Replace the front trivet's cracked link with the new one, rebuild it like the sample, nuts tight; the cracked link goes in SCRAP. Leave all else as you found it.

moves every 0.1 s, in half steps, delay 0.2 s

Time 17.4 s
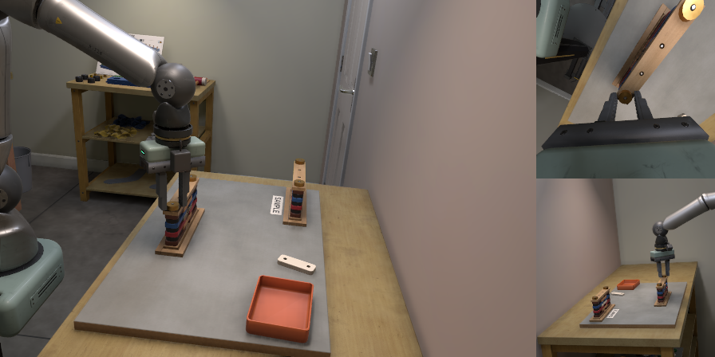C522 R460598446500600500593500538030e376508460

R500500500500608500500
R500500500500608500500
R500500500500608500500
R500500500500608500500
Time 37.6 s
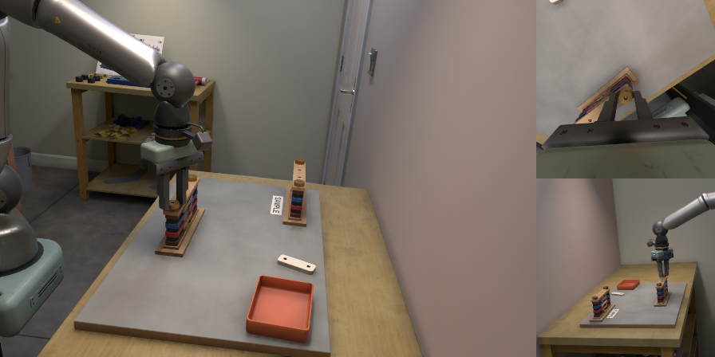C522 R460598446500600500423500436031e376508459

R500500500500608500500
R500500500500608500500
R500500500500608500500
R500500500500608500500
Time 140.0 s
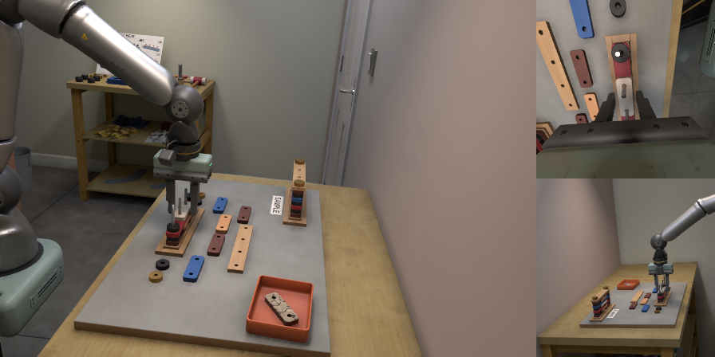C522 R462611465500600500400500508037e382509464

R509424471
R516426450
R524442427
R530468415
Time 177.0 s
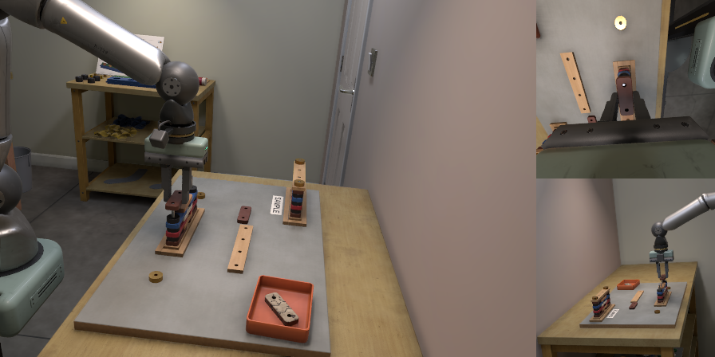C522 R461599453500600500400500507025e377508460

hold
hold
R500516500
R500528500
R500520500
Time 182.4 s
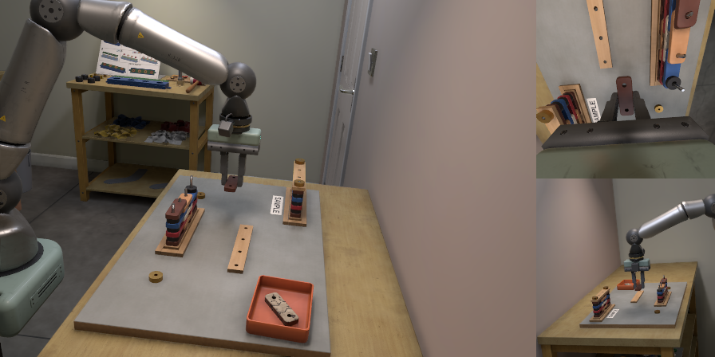C522 R482598484500600500400500507025e395514476

R419486474
R437500480
R457506487
R481506494
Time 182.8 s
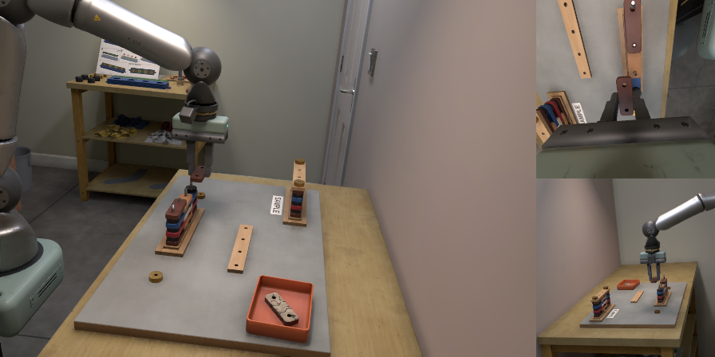C522 R465594478501600500400501507025e380509465

R494502499
hold
R500500500
hold
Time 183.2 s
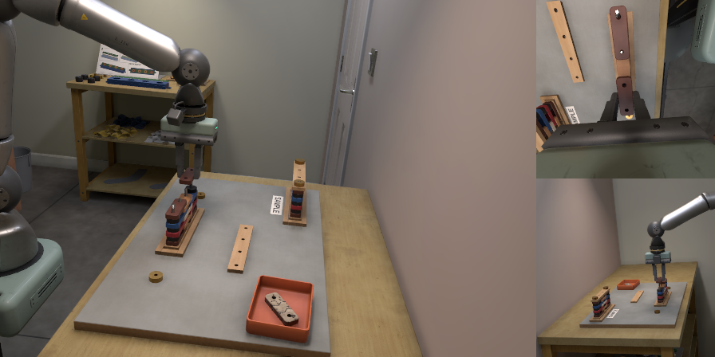C522 R463595478500600500400500507025e378509464

hold
R500504500
R500510500
R500516500
R500518500
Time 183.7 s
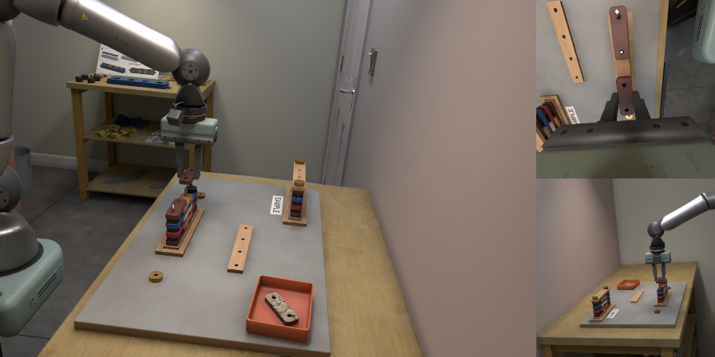C522 R463596477500600500400500507025e378509464

R500516500
R500510500
hold
hold
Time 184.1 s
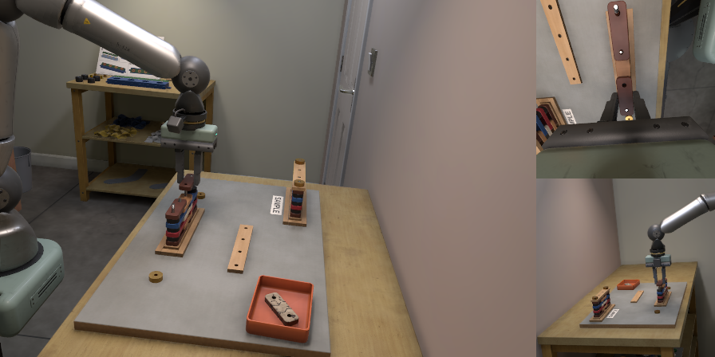C522 R463599478500600500400500507025e379509465

hold
R500514500
R500526500
R500520500
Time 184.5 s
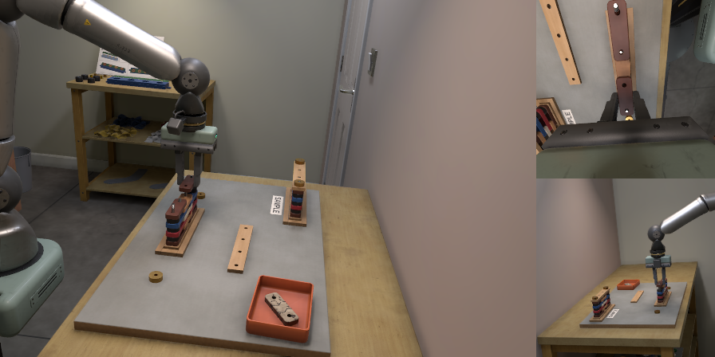C522 R463601478500600500400500507025e379509465

hold
hold
R500502500500500500512
hold
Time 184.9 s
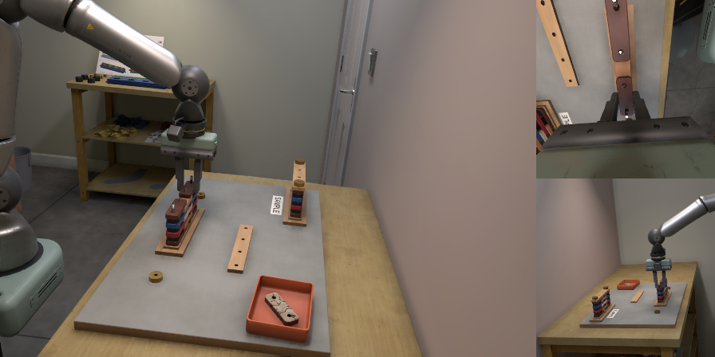C522 R463603478500600500400500507025e380509466

hold
hold
R500488500
R500466500
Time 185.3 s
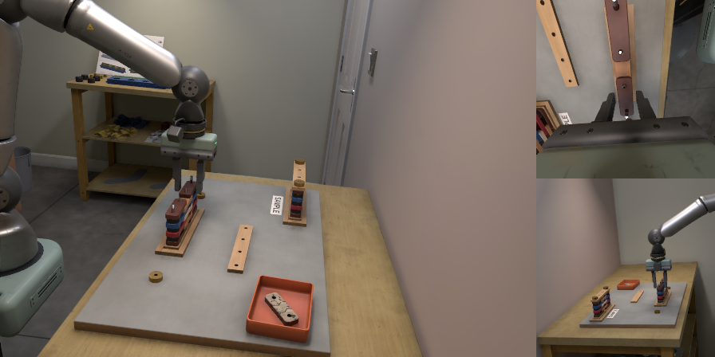C522 R463604478500600500400500507037e380509466

R514458489
R536468468
R559488452
R570510442
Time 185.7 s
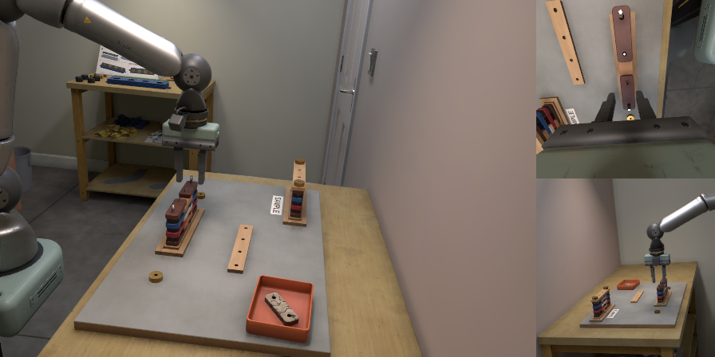C522 R467596474500600500400500507037e381509466

R576528438500500500503
R576536438
R573544441
R567554445
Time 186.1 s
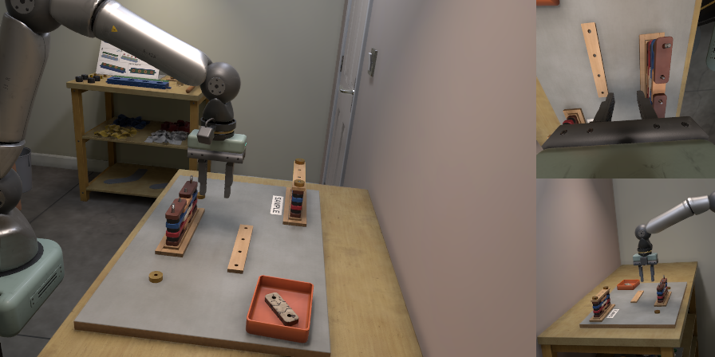C522 R483601461499600500400499508040e398514471

R552558458
R530554476
R511538490
hold
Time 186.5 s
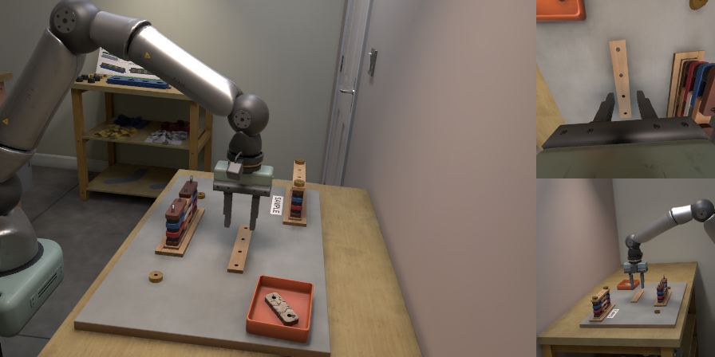C522 R494613452499600500400499507040e413522472

R500502500
hold
hold
R500514500
R500526500
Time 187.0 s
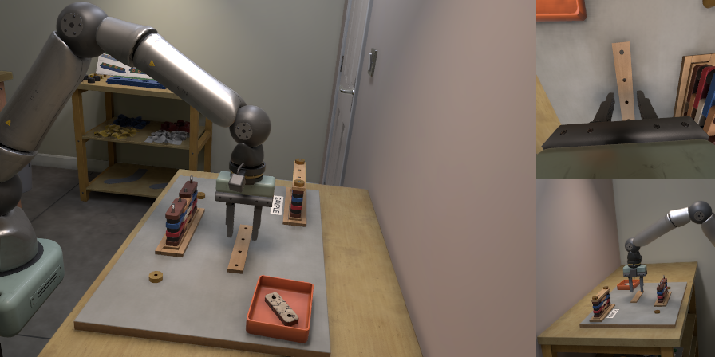C522 R495615452500600500400500507040e414522472

R500530500
R500526500
R500514500
hold
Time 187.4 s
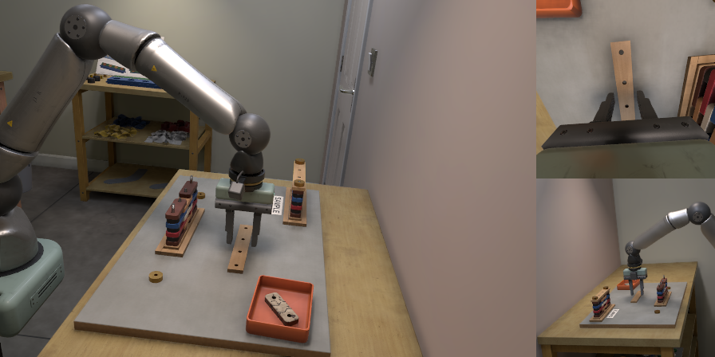C522 R495620451500600500400500507040e416524473

hold
R500500500500500500486
hold
hold
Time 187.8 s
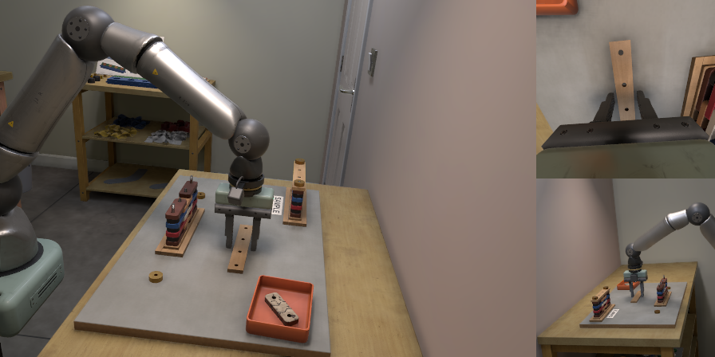C522 R495621452500600500400500507040e416524473

hold
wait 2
R500482500
R497460503
R486436507
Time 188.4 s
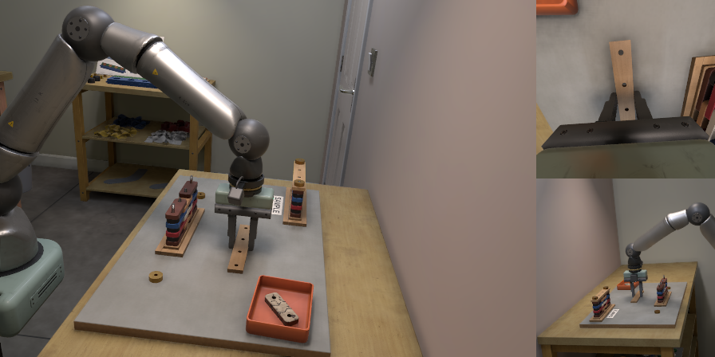C522 R495620451500600500400500507029e415523473

R475422511
R459420517
R444432523
R430446530
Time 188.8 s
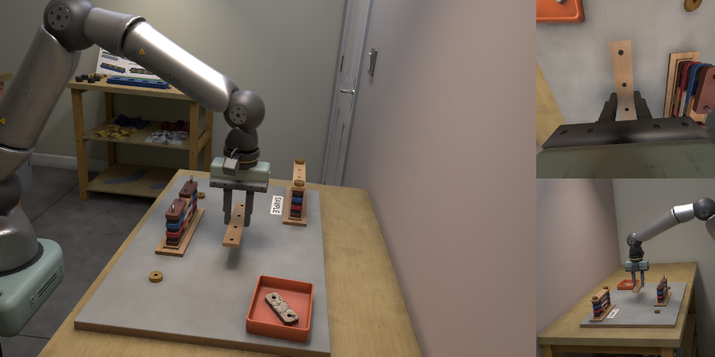C522 R489604454500600500400500507029e405517471

R422458533
R418474535
R419486534
R437498527
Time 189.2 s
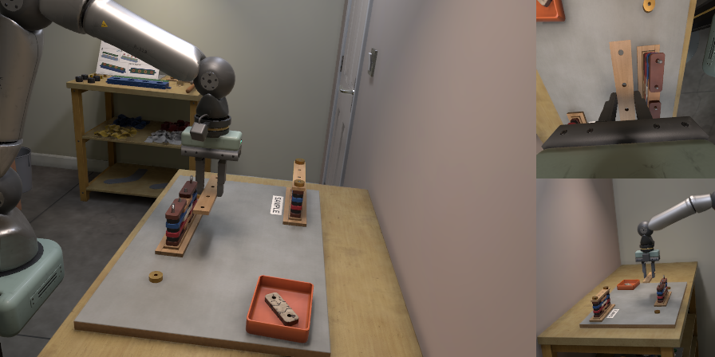C522 R472595461500600500400500507029e385510466

R457506518
R478508510
hold
hold
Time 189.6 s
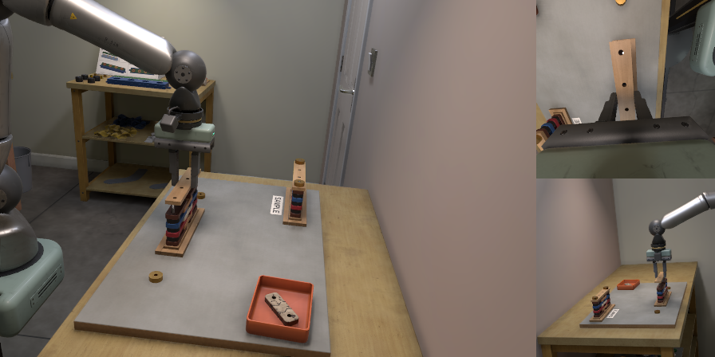C522 R462595465500600500400500507029e376508461

hold
hold
R500504500
R500510500
R500514500
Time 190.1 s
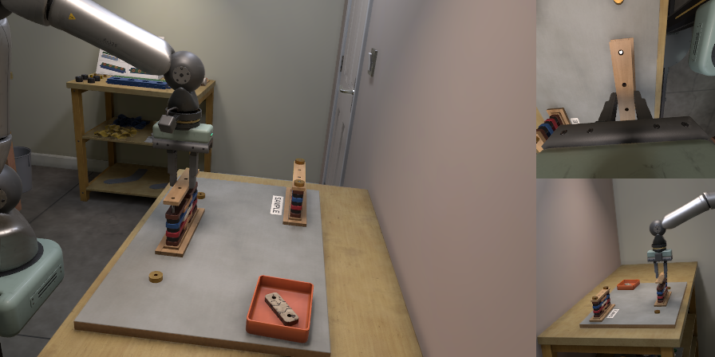C522 R462595465500600500400500507029e376508461

R500514500
R500516500
R500516500
R500514500
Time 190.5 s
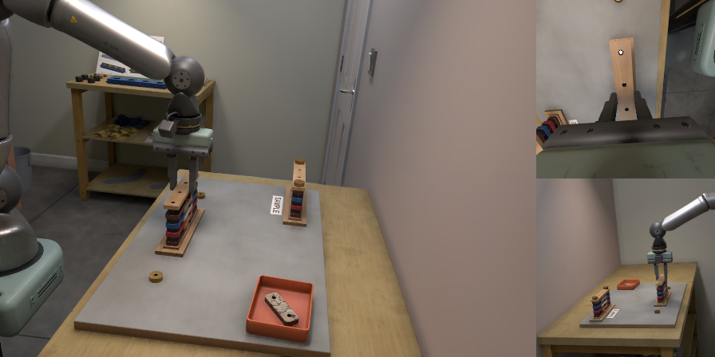C522 R462598465500600500400500507029e377508462

R500508500
hold
hold
R500502500500500500512
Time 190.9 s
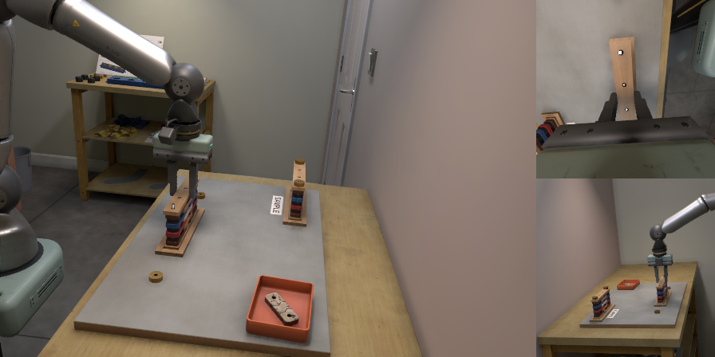C522 R462601465500600500400500507029e378508462

hold
hold
hold
R500488500
